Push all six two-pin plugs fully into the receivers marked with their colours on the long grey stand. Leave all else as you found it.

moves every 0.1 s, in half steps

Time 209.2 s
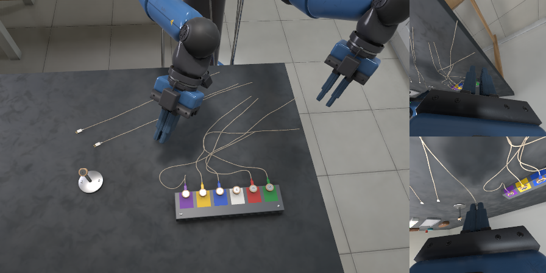C561 R484651331469577444588501452005e466626434 L575645357473591468577500436014e565630442

R618506455498446499500
R618514455499446497500
R616524456501448498500
R607532458500452500500
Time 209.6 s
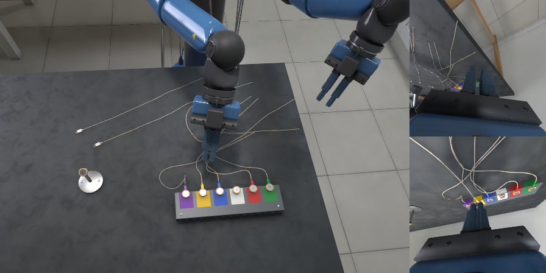C561 R510655322493577436599501490005e473622428 L575645357473591468577500436014e565630442

R588534463499460497500
R566530469499470497500
R538526474501482498500
R516522477500492500500
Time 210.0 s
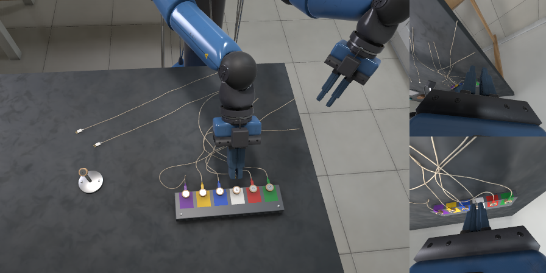C561 R523661315506577436600500509005e478617421 L575645357473591468577500436014e565630442

R502516485
R500508493
R499504497
hold
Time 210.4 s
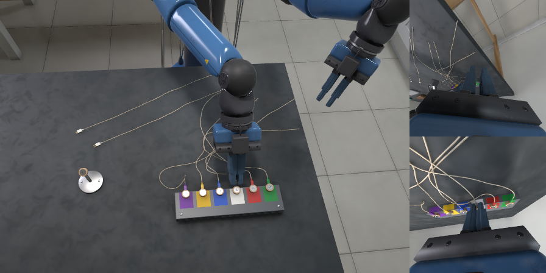C561 R523663313506576436600500509005e478615419 L575645357473591468577500436014e565630442

hold
R500498500
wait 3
R499500497501500498500
R501498494
R501498494
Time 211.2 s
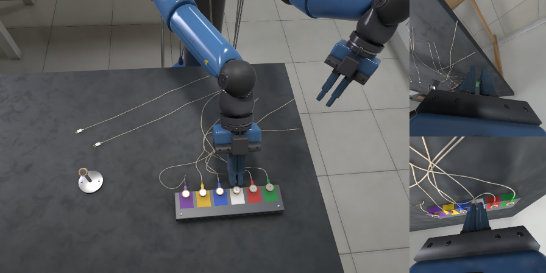C561 R523663312506577436600500509005e478615418 L575645357473591468577500436014e565630442

R500500496
R500500496
R501498494
R500500493
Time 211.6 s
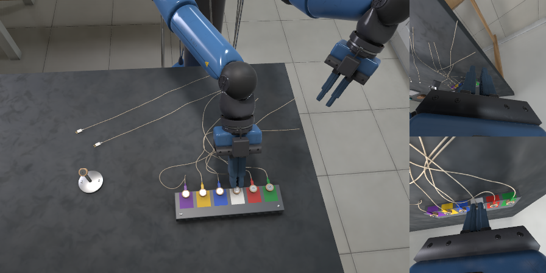C561 R524663311506577436600500509005e479614417 L575645357473591468577500436014e565630442

R501500491
R500500488
R501500487
R502500485
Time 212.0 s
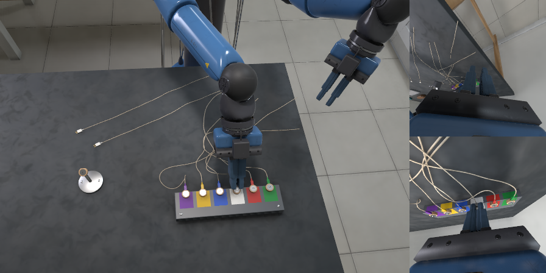C561 R524663311506577437600500509005e479613416 L575645358473591467577500436014e565630442

R502500485
R501500487
hold
hold
